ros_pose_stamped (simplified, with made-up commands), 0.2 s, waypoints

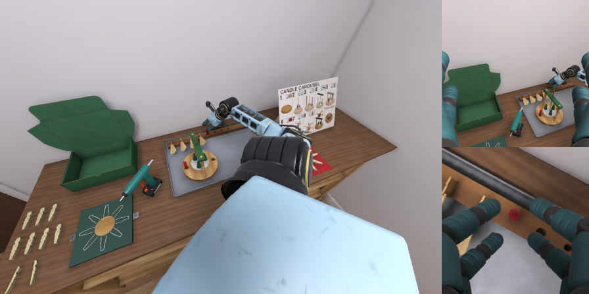R 441 -606 102, 58 -12 -81, -20 -98 0, 24, tips 19 -20 131, 19 20 131, -19 20 131, -19 -20 131. L 349 135 685, 47 -88 -7, -88 -47 -1, 112, tips 19 66 131, 19 -66 131, -19 -66 131, -19 66 131. Base. Head -63 49. Camera 88 -70 656, 30 -58 -76, -89 -46 0
right_pose: {position: {x: 0.4406, y: -0.6058, z: 0.1021}, orientation: {x: 0.946, y: -0.096, z: 0.309, w: 0.031}}
right_gripper: {position: 0.0242}
right_thumb: {thumb_x: 0.0186, thumb_y: -0.0202, thumb_z: 0.1310}
right_index: {index_x: 0.0186, index_y: 0.0202, index_z: 0.1311}
right_middle: {middle_x: -0.0186, middle_y: 0.0199, middle_z: 0.1308}
right_ring: {ring_x: -0.0186, ring_y: -0.0201, ring_z: 0.1309}
left_pose: {position: {x: 0.3492, y: 0.1345, z: 0.6849}, orientation: {x: 0.627, y: -0.377, z: 0.586, w: 0.347}}
left_gripper: {position: 0.1117}
left_thumb: {thumb_x: 0.0186, thumb_y: 0.0661, thumb_z: 0.1310}
left_index: {index_x: 0.0186, index_y: -0.0661, index_z: 0.1310}
left_middle: {middle_x: -0.0186, middle_y: -0.0661, middle_z: 0.1310}
left_ring: {ring_x: -0.0186, ring_y: 0.0662, ring_z: 0.1310}
base: {forward: 0.0000, left: 0.0000, turn_left: 0.000}
head: {pan: -1.091, tilt: 0.858}

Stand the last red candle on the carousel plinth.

right_pose: {position: {x: 0.4402, y: -0.6060, z: 0.0916}, orientation: {x: 0.946, y: -0.096, z: 0.309, w: 0.031}}
right_gripper: {position: 0.0243}
right_thumb: {thumb_x: 0.0185, thumb_y: -0.0196, thumb_z: 0.1312}
right_middle: {middle_x: -0.0186, middle_y: 0.0200, middle_z: 0.1308}
right_ring: {ring_x: -0.0186, ring_y: -0.0199, ring_z: 0.1308}
left_pose: {position: {x: 0.3491, y: 0.1346, z: 0.6849}, orientation: {x: 0.627, y: -0.377, z: 0.587, w: 0.347}}
base: {forward: 0.0001, left: 0.0001, turn_left: 0.000}
